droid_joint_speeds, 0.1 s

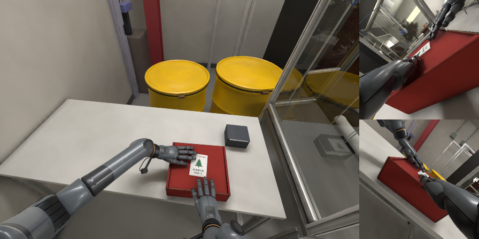R joints -24 29 -42 121 140 46 -121, 340 -60 50, 30 2 -95, 95 6 30, 28, tips 58 103 74, 33 143 97, 6 153 102, -22 144 97. L joints 17 31 -36 84 84 -44 -71, 530 73 47, 18 -28 -94, -20 93 -31, 28, tips 58 -103 74, 33 -143 96, 6 -153 101, -22 -144 97. Torso joints 813. Base. Head 7 46. Camera 129 10 770, 69 8 -72, 12 -99 0

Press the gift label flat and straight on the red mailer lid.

[0.02, -0.01, 0.00, -0.04, 0.00, -0.01, 0.01, 0.71, 0.000, 0.000, 0.000, 0.000, 0.000, 0.000, 0.000, 0.000, 0.000, 0.000, 0.000, 0.000, 0.00, 0.00, 0.00, 0.00, 0.00, 0.00, 0.00, 0.74, 0.000, 0.000, 0.000, 0.000, 0.000, 0.000, 0.000, 0.000, 0.000, 0.000, 0.000, 0.000, 0.000, 0.000, 0.000, 0.00, 0.00, 0.00]
